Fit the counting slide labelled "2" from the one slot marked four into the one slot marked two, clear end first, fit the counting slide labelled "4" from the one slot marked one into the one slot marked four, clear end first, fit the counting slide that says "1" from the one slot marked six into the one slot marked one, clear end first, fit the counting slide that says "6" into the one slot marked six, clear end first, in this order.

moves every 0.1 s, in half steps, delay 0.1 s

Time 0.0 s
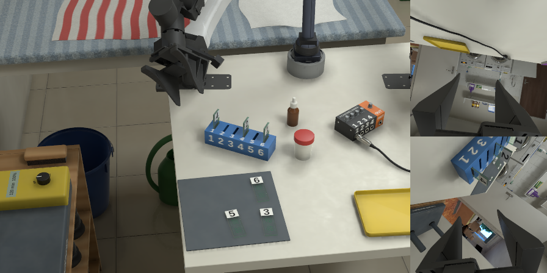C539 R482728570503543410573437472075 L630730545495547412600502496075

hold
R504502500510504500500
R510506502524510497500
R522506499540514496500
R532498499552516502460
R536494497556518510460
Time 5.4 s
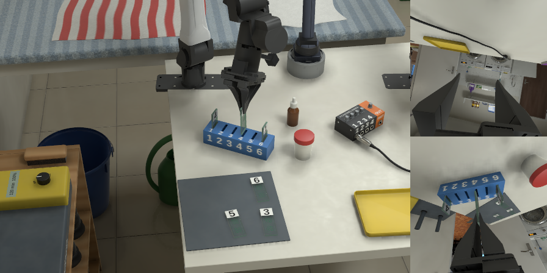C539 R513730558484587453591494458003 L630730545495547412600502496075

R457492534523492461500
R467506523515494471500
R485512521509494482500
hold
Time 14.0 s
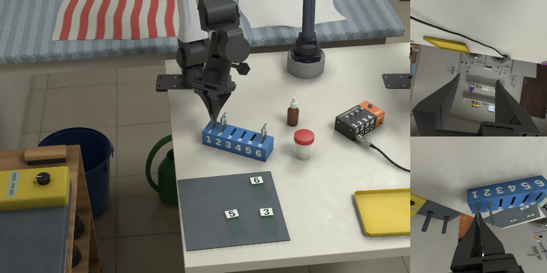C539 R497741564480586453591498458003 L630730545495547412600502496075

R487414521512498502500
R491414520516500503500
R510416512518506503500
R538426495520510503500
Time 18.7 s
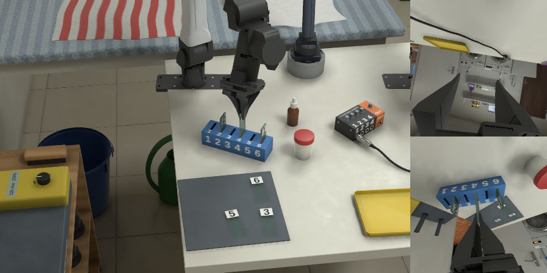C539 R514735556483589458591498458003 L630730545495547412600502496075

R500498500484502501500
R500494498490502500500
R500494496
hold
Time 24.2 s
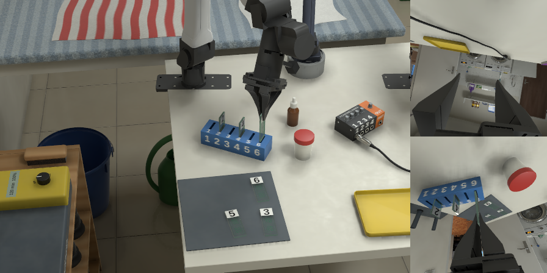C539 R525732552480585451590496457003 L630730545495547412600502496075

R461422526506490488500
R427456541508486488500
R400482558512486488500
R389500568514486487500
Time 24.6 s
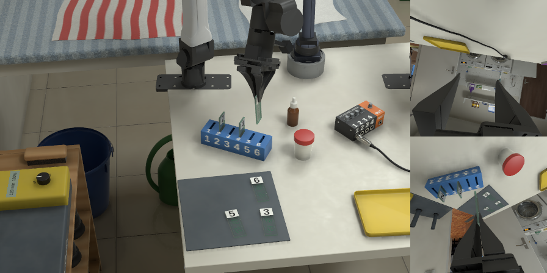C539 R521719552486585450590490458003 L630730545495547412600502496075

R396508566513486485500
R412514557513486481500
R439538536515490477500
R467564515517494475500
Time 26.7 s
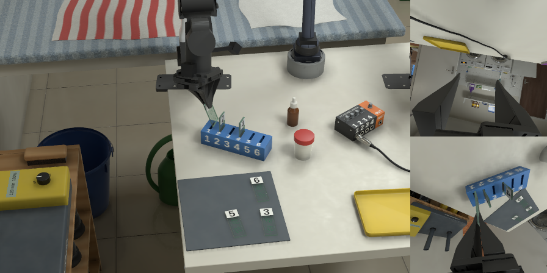C539 R493732564498594465586483451003 L630730545495547412600502496075

R484512497502506502500
R486512499
hold
hold
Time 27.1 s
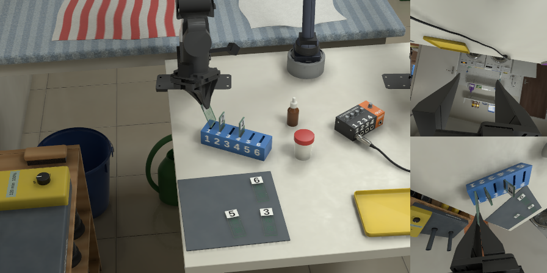C539 R492733564497594465584483449003 L630730545495547412600502496075

R497504486498502500500
R503498476498502498500
R503498472496504498500
R499496468
R497492468
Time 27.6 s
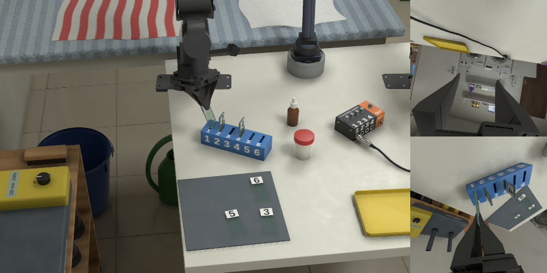C539 R492733563498594466584483449003 L630730545495547412600502496075

R495492468494504500500
R493494468492494510500
R493496468491484522500
R495498472481486531500
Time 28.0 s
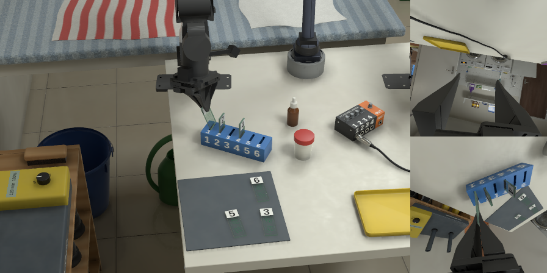C539 R492733562498594467584484448003 L630730545495547412600502496075

R493502478469494537500
R498506492463500539500
R498510508461504535500
R503512516469502529500
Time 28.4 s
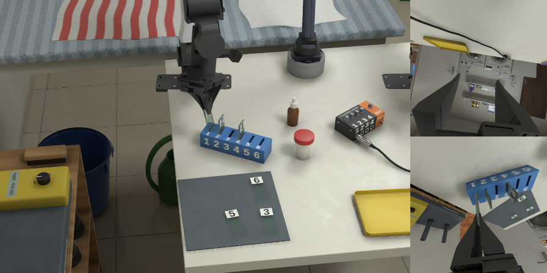C539 R493734561491592461589490456003 L630730545495547412600502496075

R505514518479500521500
R503512514
hold
hold
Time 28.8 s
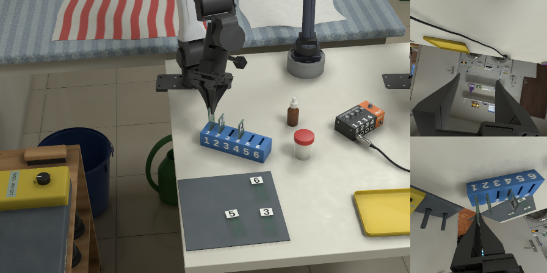C539 R496736564481583448591496459003 L630730545495547412600502496075

hold
R498516496498504502500
R500528492498506502500
R498538494502506504500
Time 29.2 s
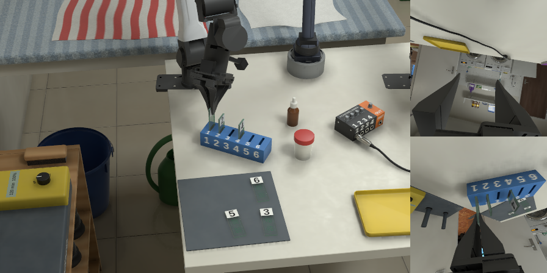C539 R496736564480582447591496459003 L630730545495547412600502496075

R496542498504506504500
R496534500
R496522500500504502516
hold
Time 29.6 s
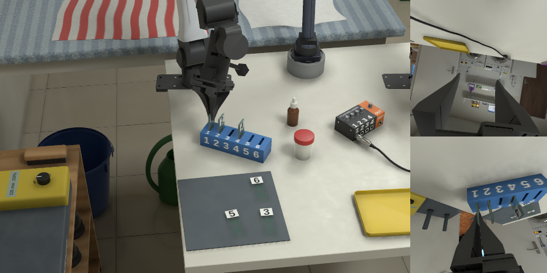C539 R496740564478583449590497457003 L630730545495547412600502496075

hold
hold
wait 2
R494482506502502504500
R492456510504500504500
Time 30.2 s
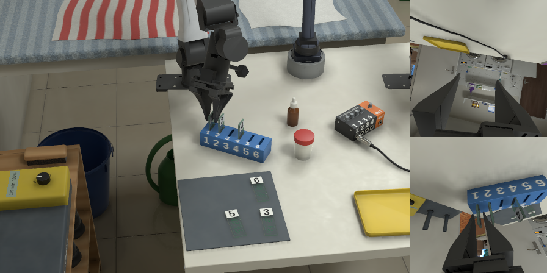C539 R496741564478583449590497457019 L630730545495547412600502496075

R502434496508492502500
R519422467508480498529
R541440430510464494500
R560478404514450491500
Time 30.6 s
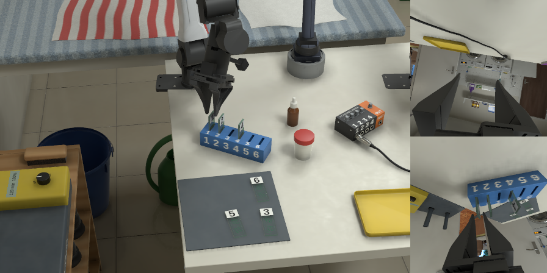C539 R496737564478584450590499457019 L630730545495547412600502496075

R566514391522442493500
R570528383524438495500
R568528383524438493500
R564524387524440493500
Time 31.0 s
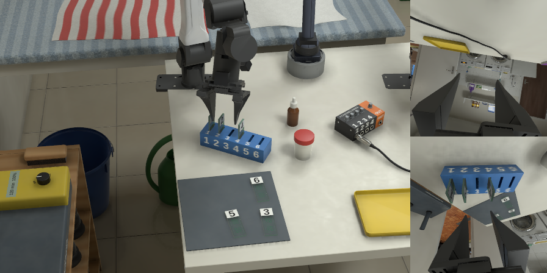C539 R504733548491588454597499478048 L630730545495547412600502496075

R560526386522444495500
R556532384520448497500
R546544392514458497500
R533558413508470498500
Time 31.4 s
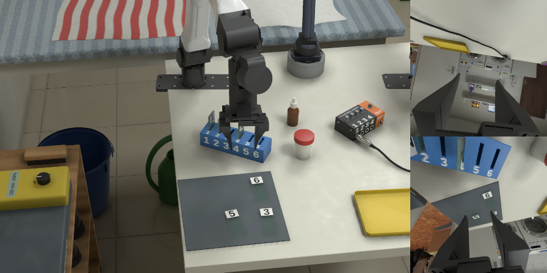C539 R514736528504591460600497502048 L630730545495547412600502496075

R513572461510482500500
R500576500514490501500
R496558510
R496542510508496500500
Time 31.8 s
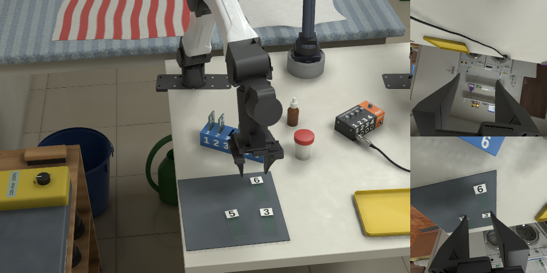C539 R518744518508593464599497513048 L630730545495547412600502496075

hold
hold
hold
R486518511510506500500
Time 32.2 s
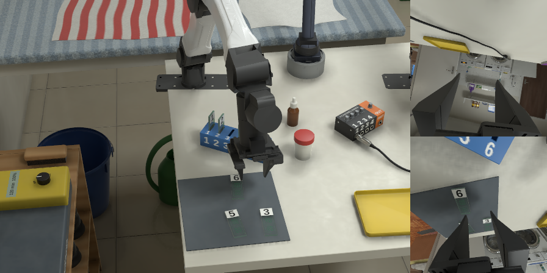C539 R518746520508594466599496514048 L630730545495547412600502496075

R475516521518514499500
R461516528522520501500
R453516530524522501500
R457514522520520501500
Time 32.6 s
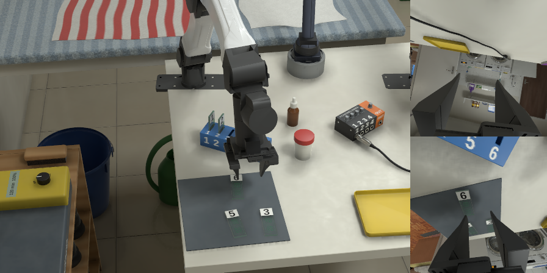C539 R515747521507595470599496510048 L630730545495547412600502496075

R466512511516516499500
R480510505
R490508502508508498500
hold
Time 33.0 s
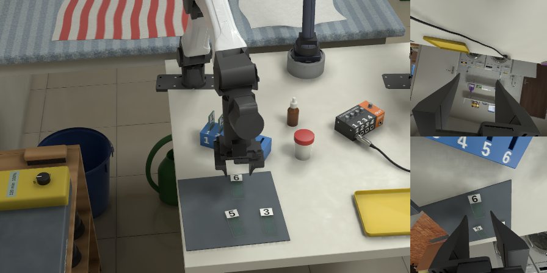C539 R509748523504597475600497503048 L630730545495547412600502496075

hold
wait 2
R494520492504504502500
R489534486502504506500
R488552488504504506500
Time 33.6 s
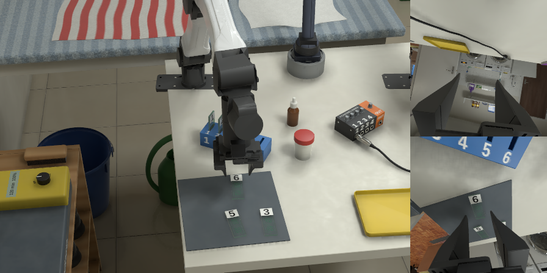C539 R509748523504597475600496502048 L630730545495547412600502496075

R486564495506504508500
R486564501506502506500
R486560509508502506500
R486550511
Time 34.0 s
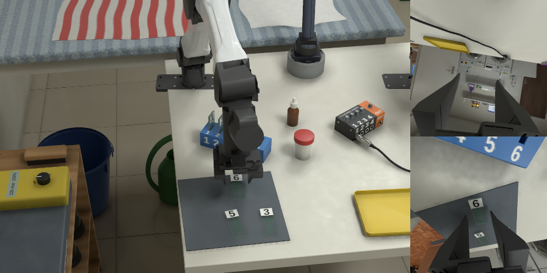C539 R509754523502597477600498502048 L630730545495547412600502496075

hold
R488530502504502504460
R488530502504502504460
R490530502504502502460
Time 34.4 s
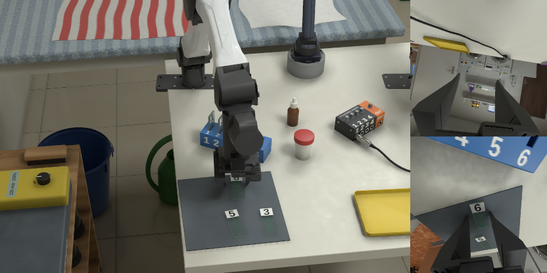C539 R508755523501598479600499501033 L630730545495547412600502496075

R492530504504502502475
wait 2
R496490510502504504509
R501454518500508504500
R501432528498518506500
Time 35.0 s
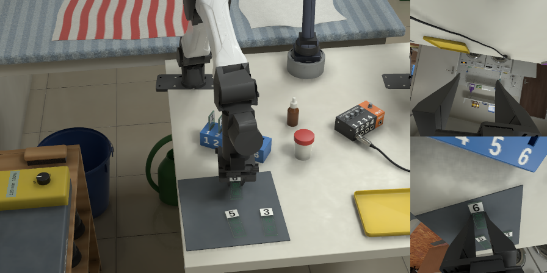C539 R508755523501598478600499501025 L630730545495547412600502496075

R497416538494530506500
R499406534480538505500
R503412532468544503500
R502438542468548503500
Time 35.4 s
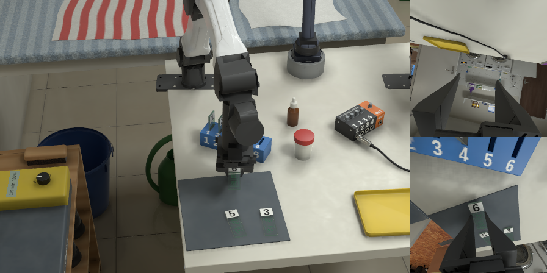C539 R508748526497597477600501493025 L630730545495547412600502496075

R502462546468552501500
R504480548468554501500
R504488550470552499500
R504492550474544499500
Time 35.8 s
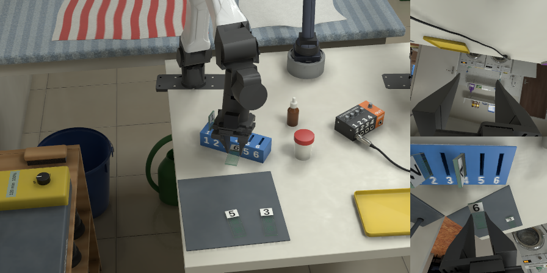C539 R508741535491594468596501473025 L630730545495547412600502496075

R504494544
R503494526
hold
hold
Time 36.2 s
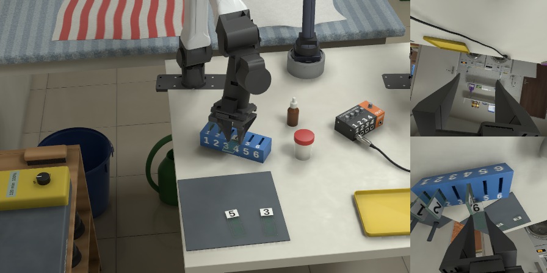C539 R509742545485592464591499459025 L630730545495547412600502496075

hold
hold
hold
R499498482484502501509
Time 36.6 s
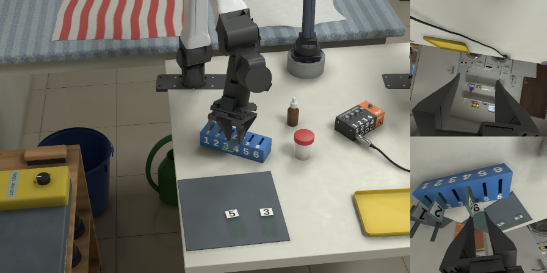C539 R509742545484591462590498456025 L630730545495547412600502496075

R497504468474502505509
R493508466460504512509
R491504468451508516509
R495498472443508520509
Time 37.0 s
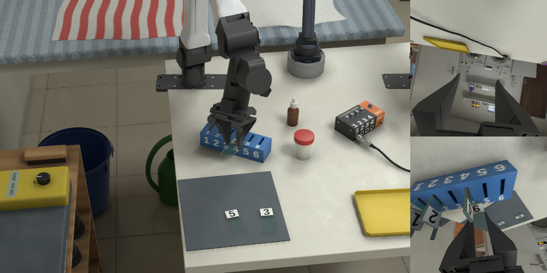C539 R508744544482589458590497456026 L630730545495547412600502496075

R495496474441508520509
R495496476441510520509
R495498480443508520500
R498504490453504518500
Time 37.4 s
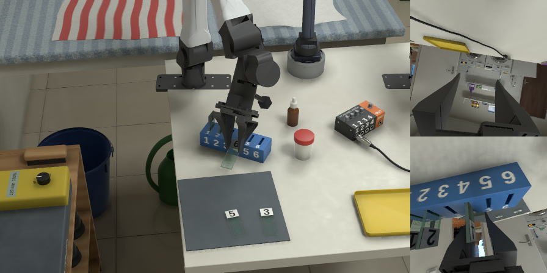C539 R508747544474575439590496457026 L630730545495547412600502496075

R500510502465498517509
R500510504476496513509
hold
hold
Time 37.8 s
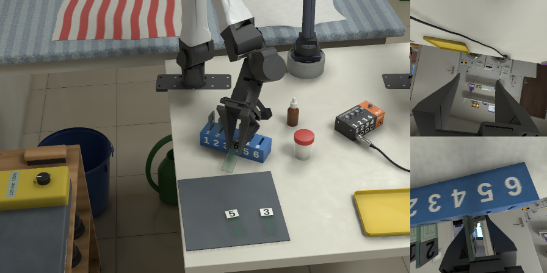C539 R509746542468559426590494457026 L630730545495547412600502496075

hold
R499524516
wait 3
R497502516518486509490
R497482514529476517500
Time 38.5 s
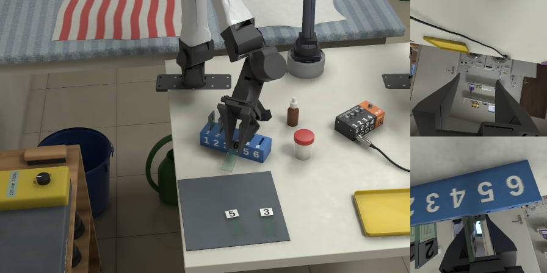C539 R508746542468557425590495457026 L630730545495547412600502496075

R499472514539466525500
R504460510543462526500
R506456508545458526500
R507464514547456528500
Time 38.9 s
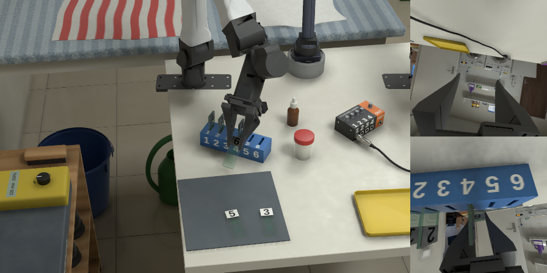C539 R509742542471563428594506467025 L630730545495547412600502496075

R509476524551452530500
R513486532551450532500
R515488533551450530500
R517488533547450528500
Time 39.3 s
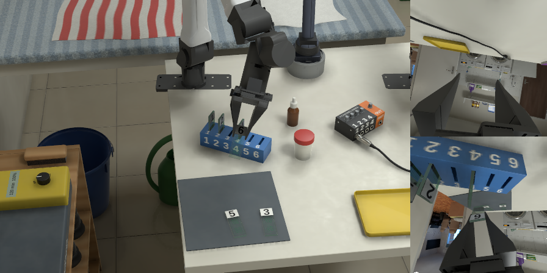C539 R511735541476570433597518484025 L630730545495547412600502496075

R519488531545450526500
R521490529545450524500
R519492529545450522500
R519492525543450520500
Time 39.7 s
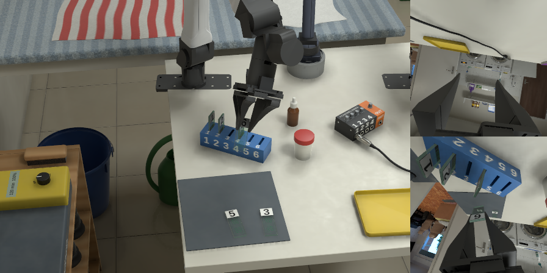C539 R514732543481580443595530511025 L630730545495547412600502496075

R519494525543450520500
R519494527543450518500
R521496525543450518500
R521498527541450516500
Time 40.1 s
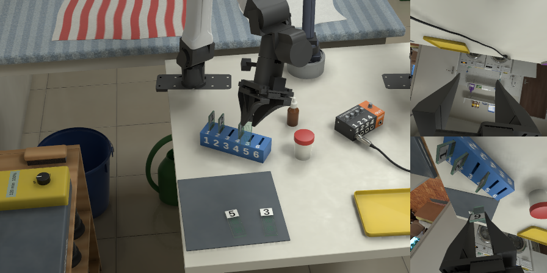C539 R517730545485587452587534534025 L630730545495547412600502496075

R521500527541450516500
R521500527541448514500
R521502527543448512500
R519502527543450512500
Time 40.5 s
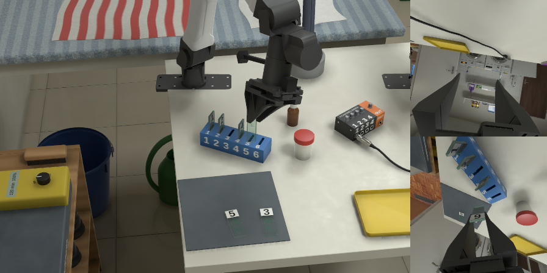C539 R520729546487592464576533556025 L630730545495547412600502496075

R519502527541450512500
R519504527541450512500
R523506521534454509500
R525508515528462507500
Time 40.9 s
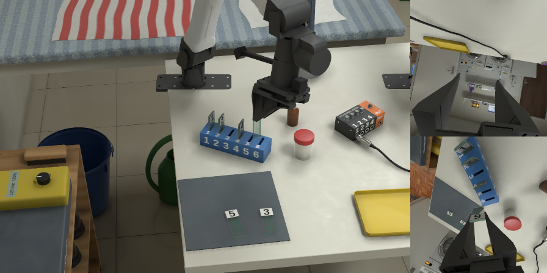C539 R523728548489596476561526575025 L630730545495547412600502496075

R519512515520470503500
R511516518512480502500
R505514518
hold
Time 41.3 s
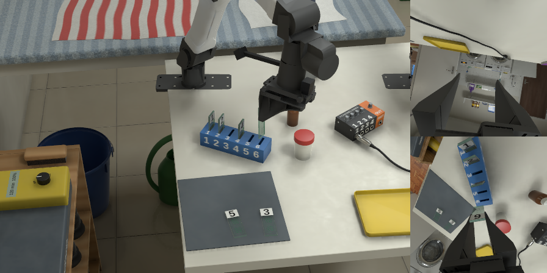C539 R526729549490598483549519585025 L630730545495547412600502496075

hold
hold
hold
R508508502492492496500
R510514500486490495500
